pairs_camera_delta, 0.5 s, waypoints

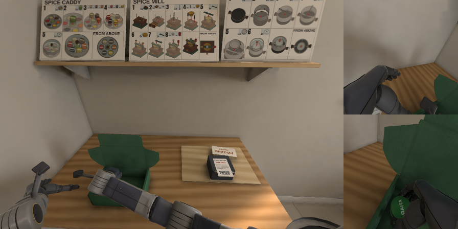R -323 346 659, -34 82 46, 5 -48 88, 47, tips 15 14 124, 21 76 125, 4 77 126, -13 70 122, -28 72 109. L -405 257 485, 11 27 96, 99 7 -13, 96, tips 15 12 123, 21 -106 124, 4 -106 125, -13 -107 122, -28 -104 102. Base. Camera 673, 0 -88 -48

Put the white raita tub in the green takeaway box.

R: position x=+0 y=+26 z=+14 rotation rx=+0.6 ry=-0.2 rz=+0.1 grip=-15 thumb thumb_x=+0 thumb_y=+4 thumb_z=+0 index index_x=+0 index_y=-2 index_z=+0 middle middle_x=+0 middle_y=-2 middle_z=+0 ring ring_x=+0 ring_y=+0 ring_z=+0 little little_x=+0 little_y=+0 little_z=+0 | L: position x=+0 y=+0 z=+0 rotation rx=-0.1 ry=+0.1 rz=+0.0 | base forward=+1 left=+0 turn_left=+0.0
